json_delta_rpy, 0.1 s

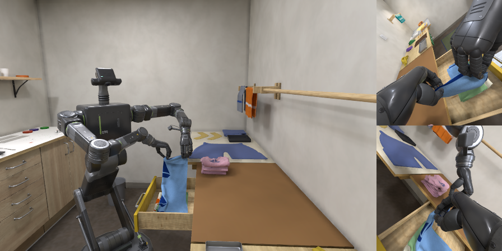R 277 254 942, 10 23 -97, 41 88 25, 0, tips 17 44 121, 21 59 126, 4 57 124, -13 53 122, -28 55 110. L 361 335 949, 3 -3 -100, -74 67 -5, 0, tips 17 -46 121, 21 -61 125, 4 -58 124, -12 -55 122, -27 -58 109. Base. Camera 1378 -587 1390, -71 68 -18, 69 72 -1

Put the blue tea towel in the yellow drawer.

{"right": {"position": {"x": 2.3, "y": -2.9, "z": -6.2}, "rotation": {"roll": 0.2, "pitch": -0.2, "yaw": -1.6}}, "left": {"position": {"x": 3.2, "y": -3.1, "z": -7.0}, "rotation": {"roll": -0.4, "pitch": -0.3, "yaw": 0.0}}}
